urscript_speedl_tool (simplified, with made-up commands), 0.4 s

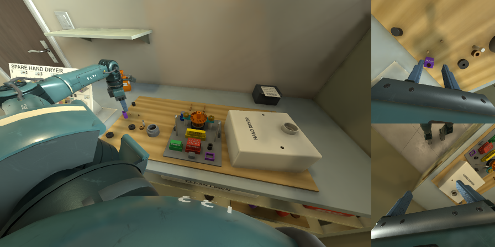R 347 50 92, 0 100 0, -74 0 67, 110. L -334 397 562, -1 100 0, 47 0 -88, 46. Base. Head 42 43. Camera 484, 0 68 73, 100 0 0

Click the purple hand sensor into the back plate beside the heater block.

right: speedl(in_tool([0.000, 0.000, 0.000, 0.00, 0.00, 0.00]), a=5)
right: rq_move(0)
left: speedl(in_tool([-0.036, -0.025, 0.025, -0.01, 0.01, 0.10]), a=5)
left: rq_move(149)
set_base([0.000, 0.000, 0.000])
set_head([0.00, 0.00])
